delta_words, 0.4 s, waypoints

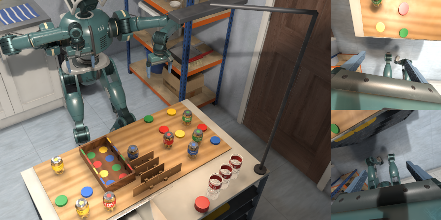R -391 986 1410, 0 100 0, -91 0 -42, 110. L 4 1039 1454, 0 100 0, -90 0 -43, 110. Base. Camera 1292, 2 67 75, 100 -4 0

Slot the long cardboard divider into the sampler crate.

R right 0 L right 0 tipaway 0 B557481631
